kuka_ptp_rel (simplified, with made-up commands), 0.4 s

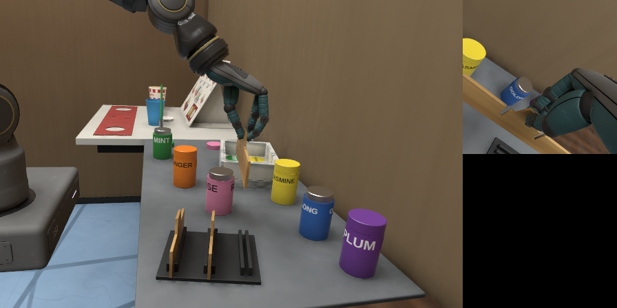R joints 125 11 115 117 -26 28 23, 484 -106 174, 8 -3 -100, 95 -29 9, 0, tips 12 33 104, 18 43 106, 3 45 105. Torso joints 476. Base. Camera 333 -606 293, 24 93 -29, 97 -23 7

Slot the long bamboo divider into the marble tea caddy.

PTP_REL {A1 -7.01, A2 -10.46, A3 2.55, A4 -4.97, A5 5.01, A6 0.83, A7 6.86}
